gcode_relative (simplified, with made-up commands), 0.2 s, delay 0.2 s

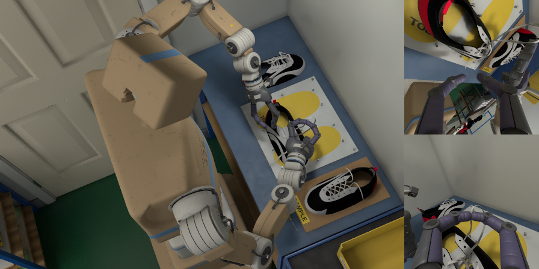R 472 30 149, 63 76 -16, 71 -65 -28, 0, tips 0 -7 131, 0 5 131. L 353 80 131, 2 -63 -77, 63 -59 50, 20, tips 0 18 146, 0 -18 146. Base. Camera 51 -580 1660, 5 43 -90, 92 -37 -12

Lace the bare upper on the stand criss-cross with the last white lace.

T1 G91 G1 X0.1 Y0.6 Z-0.8
T1 M100 (thumb) 0.0 -1.0 1.0
T1 M100 (index) 0.0 2.0 1.0
T2 G91 G1 X0.0 Y0.0 Z0.0 A0.3 B0.3 C0.4 S19.8
